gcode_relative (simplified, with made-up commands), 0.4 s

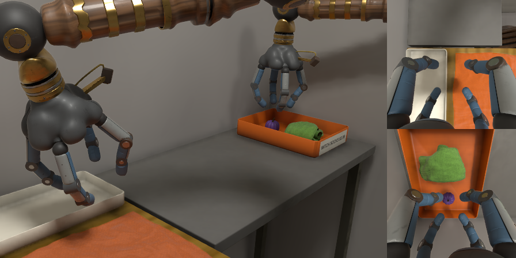R 720 -497 107, 1 -1 -100, 71 70 0, 61, tips 0 -41 179, 40 0 179, 0 40 179, -40 0 179. L 664 233 107, 3 -42 -91, -72 -64 28, 90, tips 0 55 179, 54 0 178, 0 -55 179, -55 0 179. Base. Camera 67 646 430, 62 -72 -31, -75 -66 4

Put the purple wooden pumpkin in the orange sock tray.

T1 G91 G1 X-35.7 Y30.5 Z30.3 A0.0 B0.0 C0.0 S61.5
